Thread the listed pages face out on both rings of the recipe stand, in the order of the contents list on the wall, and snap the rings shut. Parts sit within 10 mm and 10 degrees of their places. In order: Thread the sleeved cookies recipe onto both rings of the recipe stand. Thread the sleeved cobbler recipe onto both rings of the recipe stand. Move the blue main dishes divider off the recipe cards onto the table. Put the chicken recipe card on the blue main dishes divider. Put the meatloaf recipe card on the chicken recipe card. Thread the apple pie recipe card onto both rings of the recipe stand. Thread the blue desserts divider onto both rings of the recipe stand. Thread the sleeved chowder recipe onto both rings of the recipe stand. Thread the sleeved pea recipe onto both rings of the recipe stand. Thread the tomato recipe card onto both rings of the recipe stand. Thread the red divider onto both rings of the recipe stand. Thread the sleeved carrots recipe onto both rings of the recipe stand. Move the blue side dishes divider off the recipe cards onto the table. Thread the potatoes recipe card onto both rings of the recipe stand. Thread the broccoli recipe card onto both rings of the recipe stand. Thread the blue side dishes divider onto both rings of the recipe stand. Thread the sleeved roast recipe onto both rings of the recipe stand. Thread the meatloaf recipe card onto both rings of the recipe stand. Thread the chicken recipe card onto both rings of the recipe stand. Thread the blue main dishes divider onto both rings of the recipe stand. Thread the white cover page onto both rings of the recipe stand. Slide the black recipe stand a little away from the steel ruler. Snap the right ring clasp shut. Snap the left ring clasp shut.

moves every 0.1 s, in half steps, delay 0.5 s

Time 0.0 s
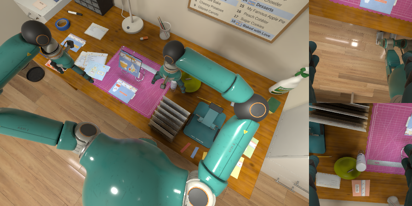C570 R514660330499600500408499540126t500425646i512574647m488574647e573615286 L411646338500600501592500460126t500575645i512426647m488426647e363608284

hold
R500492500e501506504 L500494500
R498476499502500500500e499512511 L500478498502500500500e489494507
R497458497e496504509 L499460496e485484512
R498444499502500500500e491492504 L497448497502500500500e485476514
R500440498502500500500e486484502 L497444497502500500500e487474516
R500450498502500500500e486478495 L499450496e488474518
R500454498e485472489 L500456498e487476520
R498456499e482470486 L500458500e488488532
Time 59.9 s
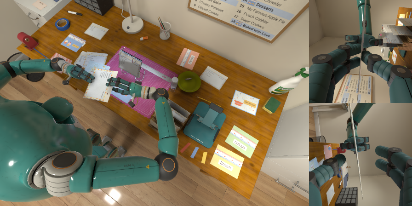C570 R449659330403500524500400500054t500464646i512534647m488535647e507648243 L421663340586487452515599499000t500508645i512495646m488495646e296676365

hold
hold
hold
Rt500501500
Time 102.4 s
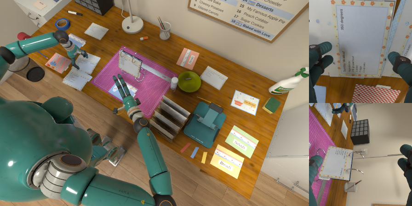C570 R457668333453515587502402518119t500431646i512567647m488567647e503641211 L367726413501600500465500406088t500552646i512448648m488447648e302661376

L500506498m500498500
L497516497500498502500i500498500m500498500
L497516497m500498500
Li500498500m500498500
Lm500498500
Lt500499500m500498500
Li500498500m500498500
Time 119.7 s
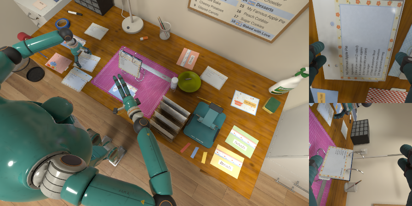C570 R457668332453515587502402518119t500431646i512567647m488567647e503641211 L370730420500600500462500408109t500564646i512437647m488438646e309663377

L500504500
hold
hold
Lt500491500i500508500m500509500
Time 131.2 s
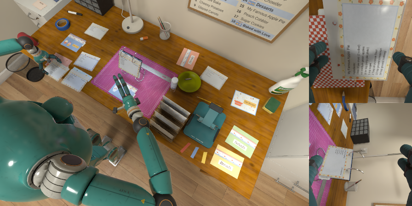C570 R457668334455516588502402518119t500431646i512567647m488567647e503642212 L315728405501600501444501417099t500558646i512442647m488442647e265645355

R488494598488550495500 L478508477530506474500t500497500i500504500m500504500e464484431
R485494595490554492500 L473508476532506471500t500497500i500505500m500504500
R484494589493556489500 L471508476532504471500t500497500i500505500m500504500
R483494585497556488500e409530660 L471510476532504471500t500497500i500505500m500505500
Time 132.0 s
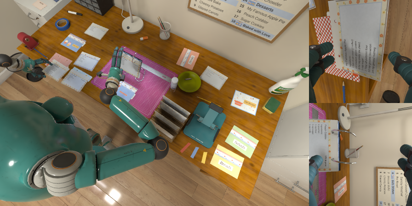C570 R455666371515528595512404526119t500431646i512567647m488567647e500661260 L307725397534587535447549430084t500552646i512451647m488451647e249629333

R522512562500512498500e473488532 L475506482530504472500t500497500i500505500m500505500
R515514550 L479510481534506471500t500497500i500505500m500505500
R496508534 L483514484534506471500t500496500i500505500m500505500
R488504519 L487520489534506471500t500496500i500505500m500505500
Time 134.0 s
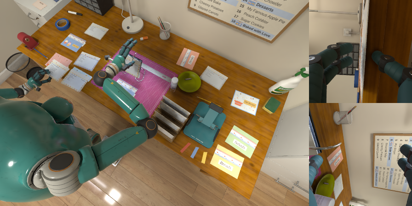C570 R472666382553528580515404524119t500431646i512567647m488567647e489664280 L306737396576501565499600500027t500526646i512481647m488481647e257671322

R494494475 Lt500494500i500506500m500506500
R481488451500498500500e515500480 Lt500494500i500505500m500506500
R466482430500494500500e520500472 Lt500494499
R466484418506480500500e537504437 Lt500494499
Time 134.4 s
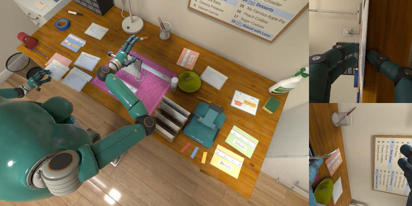C570 R473667388553528580515404524119t500431646i512567647m488567647e487663283 L306737396576501565499600500013t500518646i512488647m488488647e257671322

R473496412513462503500e554506387 Lt500495498i500505498m500505498
R484504413521454503500e557502353 Lt500490495i500509495m500510495
R489506418528450503500e547494337 Lt500485492i500514493m500514493
R492510421525448502500e536480334 Lt500485492
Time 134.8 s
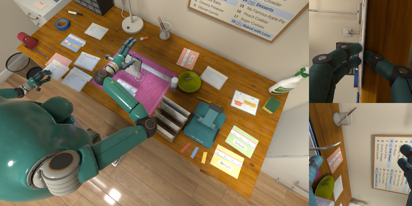C570 R470665381552528581514404524119t500431646i512567647m488567647e488664281 L306737396576501565499600500000t500511646i512495647m488495647e257671322

R492510421519446503500e521462342
R490508422507446502500
R489510424494444501500
R488510431488444501500
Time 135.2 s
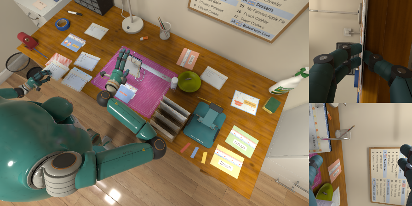C570 R464664363528518594510402516119t500431646i512568647m488568647e498664260 L306736396576501565499600500000t500509645i512496647m488496647e257671322

R490508437487446499500
R491506451492458500500
R493504467498472500500
R496502483500484502500
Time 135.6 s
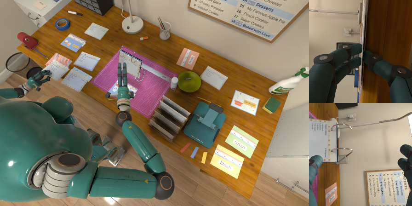C570 R461666346490509599507401509119t500431646i512568647m488568647e503656227 L306736396576501565499600500000t500509645i512496646m488496647e257671322

R499500494
hold
R500500500
hold
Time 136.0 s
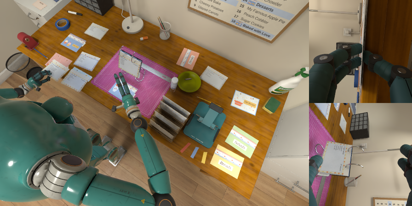C570 R458668334457516589503402519119t500431646i512568647m488568647e502645212 L306737396576501565499600500000t500509645i512496646m488496647e257671322

L500498500
L497488497
L496472493
L499446490
L510424489498500500500
L544418501495506503500
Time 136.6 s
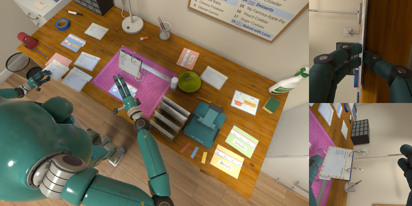C570 R457668332453515587502402518119t500431646i512568647m488568647e502645210 L306737396576501565499600500000t500509645i512496646m488496647e257671322

L583422518494512508500
L605428531495518512500
L610432536496524516500
L609434540498526515500
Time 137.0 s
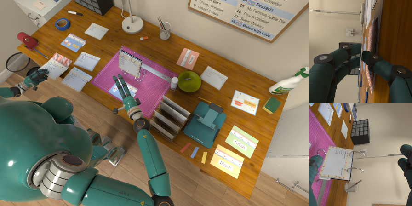C570 R457668332453515587502402518119t500431646i512568647m488568647e502646210 L306728394576501565499600499000t500509645i512496646m488496647e253665321

L610436542500526515500
L608438544500522515500
L609438546500518516500
L609436546498510515500
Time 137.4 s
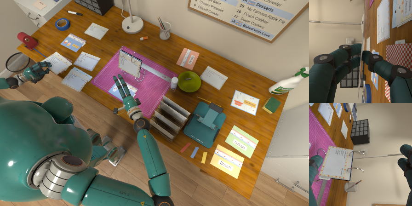C570 R457668332453515587502402518119t500431646i512568647m488568647e502646210 L324712398582509557492600495000t500509645i512496646m488496647e249649326

L608436544498504515500
L610436542495496514500
L612438541491488515500m500514493
L614438535485480514500e557564553
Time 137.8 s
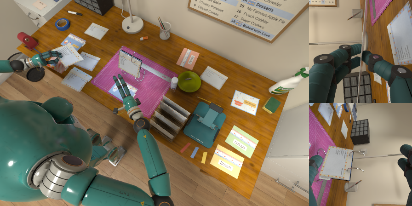C570 R457668332453515587502402518119t500431646i512568647m488568647e502646210 L348699407589519542480598497000t500509645i512496646m488496647e254640341

L615434530483474513500e580578562
L613432521479468514500e605572572
L612432508472466513500
L612432492467468515500
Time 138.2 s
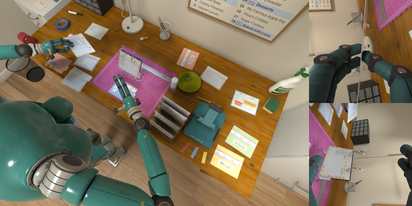C570 R457668332453515587502402518119t500431646i512568647m488568647e502645210 L371685416586530541470595495000t500509645i512496646m488496647e262639353

L611434475461474516500
L610432461459484517500
L607436452457494517500
L608440454459500519500
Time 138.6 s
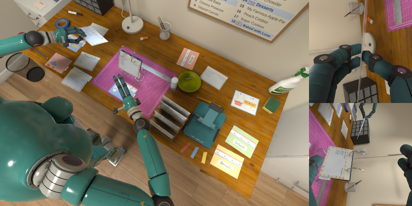C570 R457668332453515587502402518119t500431646i512568647m488568647e502645210 L396671422574544551464590475000t500509645i512496646m488496647e278653366

L612442463464506520500
L610460472470506518500
L602484478475504515500
L582510481481502513500
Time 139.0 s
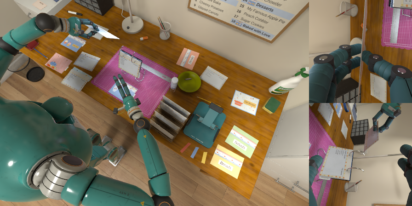C570 R457668333453515587502402518119t500431646i512568647m488568647e502645210 L419658415560566546461574445000t500509645i512496646m488496647e312652382

L561524482484500510500
L542530485489498507500
L529528491493498504500
L515516494
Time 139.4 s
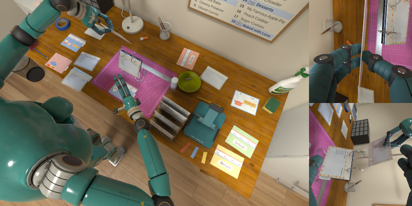C570 R457668332453515587502402518119t500431646i512568647m488568647e502645210 L443649406550583524450551430000t500509645i512496646m488496647e346638385

L506506499
hold
hold
L500500494498500500500
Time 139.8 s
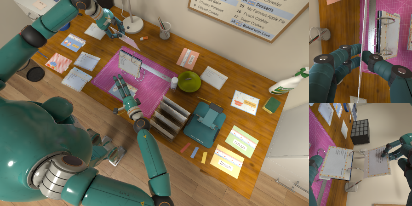C570 R457668332453515587502402518119t500431646i512568647m488568647e502645210 L455654402543589515447539425000t500509645i512496646m488496647e363634380

L498498486496500501500
L500496484496500501500
L500498485496500501500
L497500482498500500500
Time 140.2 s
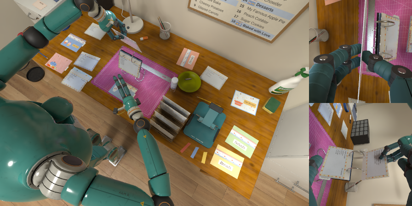C570 R457668332453515587502402518119t500431646i512568647m488568647e502645210 L456655402543589514447538424000t500509645i512496646m488496647e365634379

L491502482502498500500
L490502484
L492500484498500500500
L494500483499500502500
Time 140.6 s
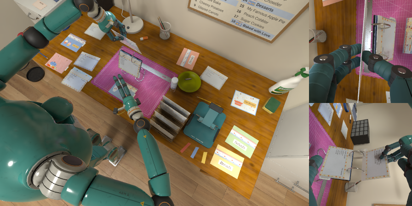C570 R457668332453515587502402518119t500431646i512568647m488568647e502646210 L456655399542590512447536423000t500509645i512496646m488496647e365634379

L494502483502500501500
L497502488
hold
hold
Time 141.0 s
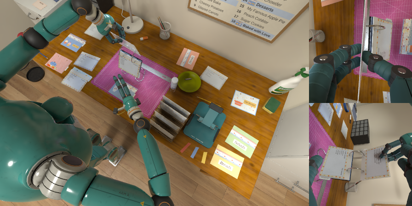C570 R457668332453515587502402518119t500431646i512568647m488568647e502646210 L455655396543590513447536423000t500509645i512496646m488496647e363636379

L491504488504498499500
L479508476509496496500
L474516470516494490500
L475522465519492485500e454534512
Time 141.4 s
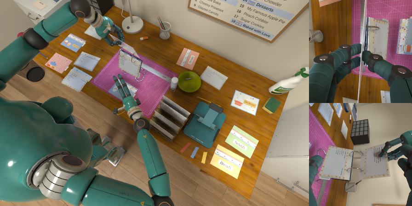C570 R457668332453515587502402518119t500431646i512568647m488568647e502646210 L454655393542590514447536423000t500509645i512496646m488496647e363637380

L476530463522496482500e453540508
L479532468522498482500
L487520481515500488500
L496508493
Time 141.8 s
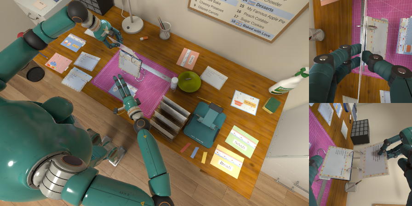C570 R457668332453515587502402518119t500431646i512568647m488568647e502646210 L451656390544588519450541424000t500509645i512496646m488496647e360639380

hold
hold
L496510493507500496500t500489495i500509496m500511495
L490520484518500489500t500496499i500503499m500504499
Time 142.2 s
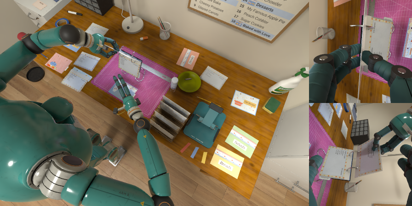C570 R457668332453515587502402518119t500431646i512568647m488568647e502646210 L446662383554577534459559431000t500509645i512496646m488496647e350648382

L484534479525500483500t500501500i500499500m500499500
L483538475530500480500t500502500i500498500m500498500
L485542475532500479500t500503499i500497499m500497499
L488544478533500477500t500504499i500496499m500496499
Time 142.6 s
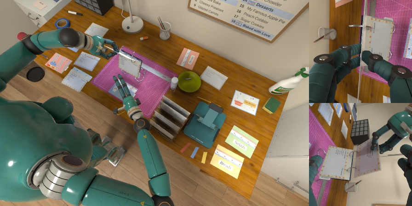C570 R457668332453515587502402518119t500431646i512568647m488568647e502646210 L446663383555576535459561432000t500509645i512496646m488496647e349649382

L490546484533498477500t500512500i500486500m500486500e468554479
L493550487533498477500t500512500i500484500m500484500
L496554493534500479500t500508500
L500560500532500479500t500503500
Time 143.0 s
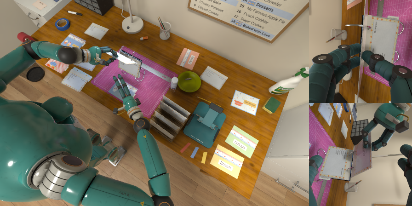C570 R457668332453515587502402518119t500431646i512568647m488568647e502646210 L443669378563560548468577445000t500511646i512494647m488494647e343657381

L504568507532500479500e475552465
L509572512530500482500e485544467
L512572515526500487500e492538469
L510570516520500491500e499534471
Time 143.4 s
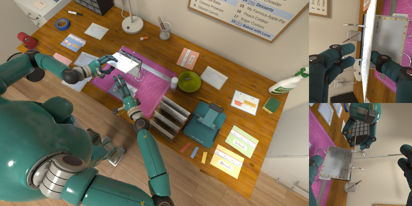C570 R457668332453515587502402518119t500431646i512568647m488568647e502646210 L441679375571536561482592466024t500522645i512481646m488481647e336669376

L510566516517502494500e504528474
L507562513515502494500e507524478
L497554503e501520481
L482542492e490516484
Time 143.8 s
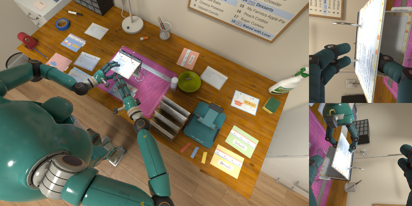C570 R457668332453515587502402518119t500431646i512568647m488568647e502645210 L443694377574512566495599488030t500524645i512477646m488477646e331680369

L462518473e470512489
L445500456e456508491
L450494457
L466492472
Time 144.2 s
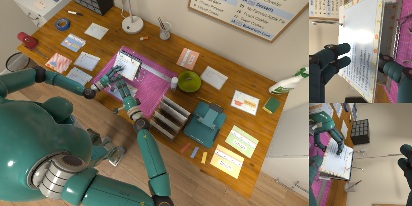C570 R457668332453515587502402518119t500431646i512568647m488568647e502645210 L444707380575500566500600500030t500524645i512477646m488477646e332687363

L482498486
hold
hold
hold
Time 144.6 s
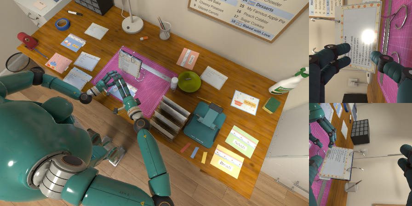C570 R457668332453515587502402518119t500431646i512568647m488568647e502646210 L436711373575500566500600500030t500524645i512477646m488477646e326690361

L486500508497498503500t500509500i500491500m500491500
R500498502 L467502517492494508500t500518500i500483500m500482500
L440504532483486515500t500524500i500476500m500476500e457478517
R500498502 L420504543475478523500t500526500i500473500m500473500e450470521
L415502547472470528500t500522500i500475500m500476500e457472517
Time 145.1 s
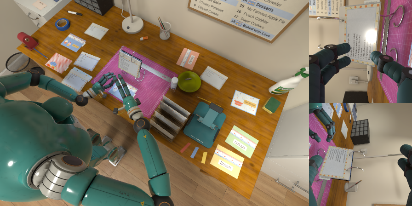C570 R457668332453515587502402518119t500431646i512568647m488568647e502646210 L432710371575500566500600500030t500524645i512477646m488477646e322690360

R500496500 L416504544473464530500t500516500i500484500e474480511
R500496500 L421504545471460530500e490484511
R500496502 L425504544469458531500e501486512
R501496504 L425504546468458529500e502484514
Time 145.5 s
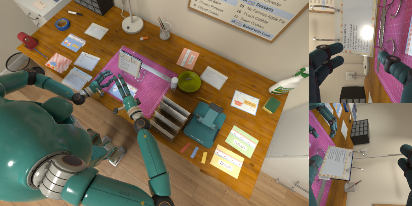C570 R457667333453515587502402518119t500431646i512568647m488568647e502645210 L425711374571509569495600493061t500540646i512462647m488462647e316688361

R503496503502500500500 L422504549464460528500
R502494501 L415504555459464525500
R500494502 L406506561456470522500
R500494502 L396508568451478519500m500499500e439442518
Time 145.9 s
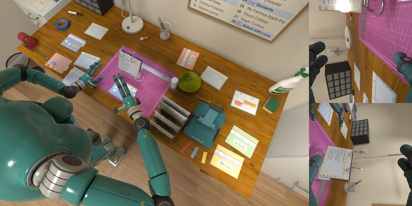C570 R457667333453515587502402518119t500431646i512568647m488568647e502645210 L407712385547538580479593469107t500563646i512438647m488439647e309682365

R500494502 L387508573450486515500e423428514
R500494502 L380508572453494508500
R500494502 L377510569455502501500
R502496501 L377510567460508498500
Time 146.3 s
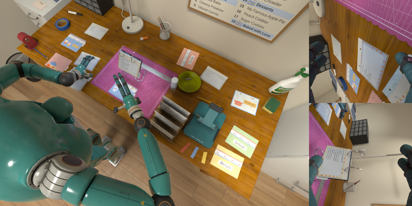C570 R458666333453515587502402518119t500431646i512568647m488568647e502645211 L389713395514565575475575439108t500564646i512438647m488438647e307678368

R502496501 L376510565467512494500
R503496503 L376510563474512494500
L375510561476512496500
R500498502 L373512562479512497500
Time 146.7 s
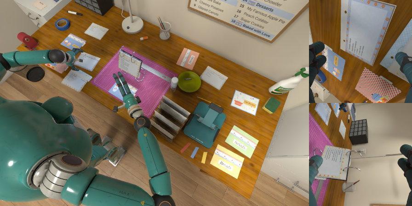C570 R458664334453514587502402517119t500431646i512568647m488568647e502644211 L365716410499588548475547415109t500564646i512438647m488438647e292664370

R500498500498500499500 L379512558479510499500
R500498500 L388510556481504505500
R500498502500500500500 L407508549482500509500
L434508533486500510500
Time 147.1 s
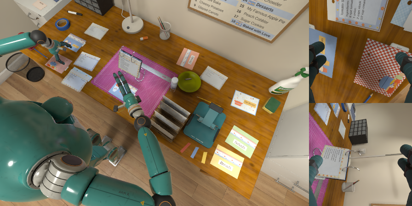C570 R458663334453514587502402517119t500431646i512568647m488568647e503643212 L338718424504597525470525408109t500564646i512438647m488437647e277650366

R502498501 L458504523490500509500
L480502511495498505500
L495502503
hold
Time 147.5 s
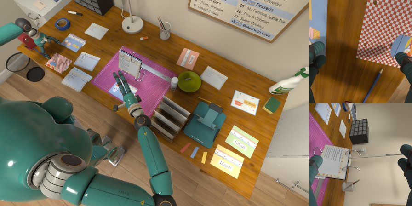C570 R459663334453516587501402519119t500431646i512568647m488568647e503641212 L312720437505599509465510407109t500564646i512438647m488437647e276648366

hold
B501500499
B506503489
L500500500 B514508472
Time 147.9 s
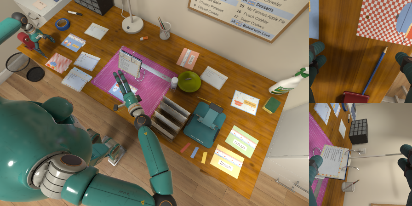C570 R459663335453515587502402518119t500431646i512568647m488568647e503642212 L302721442501600500465501406109t500564646i512438647m488437647e283650371

B523512455
R500502506 B527513447
B526512451
B519509464
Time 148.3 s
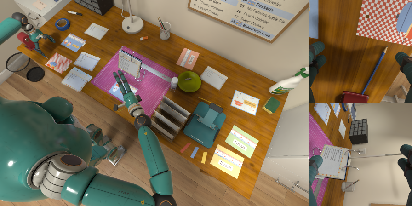C570 R459663335453515587502402518119t500431646i512568647m488568647e503642212 L302721442500600500465501406109t500564646i512438647m488437647e283650371

B509505483
hold
hold
hold
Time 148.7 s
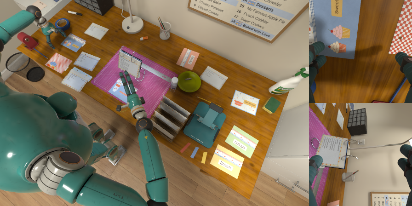C570 R467663334463515592504402518119t500431646i512568647m488568647e497641207 L324721459500600501455501411109t500564646i512438647m488437647e296650390

hold
hold
hold
hold
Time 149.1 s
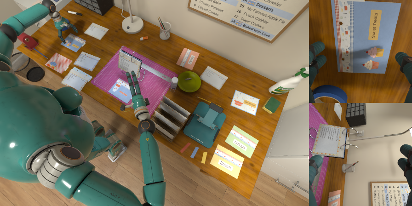C570 R472663333470515594505402518119t500431646i512568647m488568647e493642205 L338721467500600500449500414109t500564646i512438647m488437647e306650401

L500512500
L502526500
L502532500
L502528500500502500500
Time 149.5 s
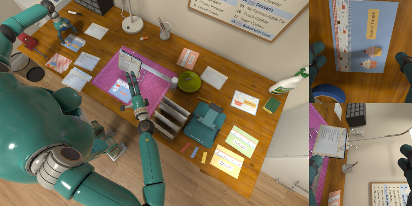C570 R472663333469515594505402518119t500431646i512568647m488568647e493642205 L337721467500600500449500414109t500564646i512438647m488437647e305650400

L502516500
hold
hold
L500502500
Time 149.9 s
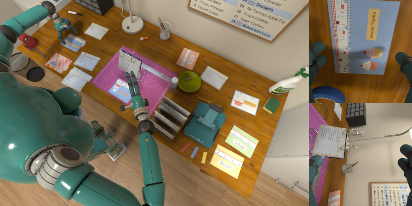C570 R472663333469515594505402518119t500431646i512568647m488568647e493642205 L337724467500600500449500414109t500564646i512438647m488437647e306651400

L498514499500498500500
L495526497
L496532499500498500500
L496524501
hold
